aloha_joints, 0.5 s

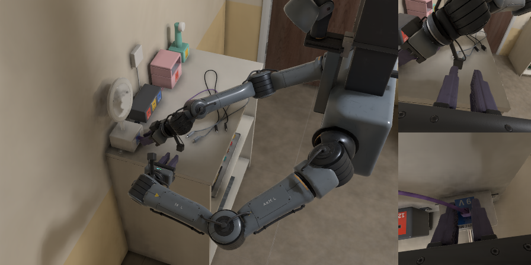R joints 60 -1 -65 58 -22 -62 85, 720 65 43, 74 0 -67, 0 100 0, 24. L joints 59 46 -59 69 -67 50 -158, 559 182 119, -3 -96 -26, -100 3 0, 22. Torso joints 465. Base. Camera 103 1122 1345, 24 -65 -73, -94 -34 -1
[1.037, 0.811, -1.025, 1.210, -1.168, 0.871, -2.753, 0.24, 1.040, -0.024, -1.137, 1.009, -0.379, -1.087, 1.475, 0.25, 0.465, 0.000, 0.000, 0.000]

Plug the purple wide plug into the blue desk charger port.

[1.023, 0.743, -1.005, 1.222, -1.118, 0.803, -2.694, 0.24, 0.937, 0.113, -0.988, 1.339, -0.547, -1.208, 1.458, 0.25, 0.465, 0.000, 0.000, 0.000]
